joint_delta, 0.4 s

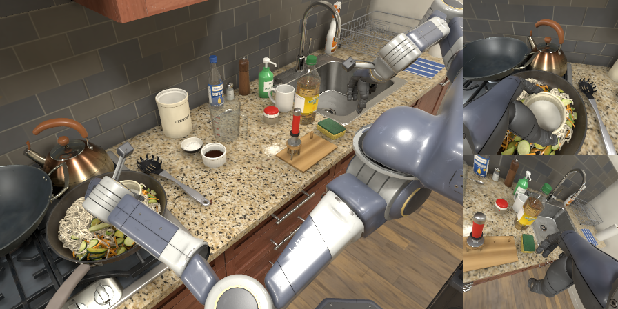R joints 43 101 -78 134 74 -115 125, 360 -189 250, 5 -1 -100, 77 -64 4, 49, tips 15 14 124, 24 79 125, 6 79 125, -10 41 66, -22 39 59. L joints 79 73 -76 68 92 -50 20, 575 487 182, 29 -52 -81, -88 -48 -1, 83, tips 15 3 125, 23 -97 127, 5 -94 125, -10 -42 56, -22 -42 51. Torso joints 695. Base. Camera -38 622 759, 60 -48 -64, -66 -75 -4

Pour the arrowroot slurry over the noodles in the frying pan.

R501500501501500500500499t499500500i500501500m500500500r500500500l500500499 L462518559332573443346486t501469500i499508501m501515499r500500500l500500500 B500500500
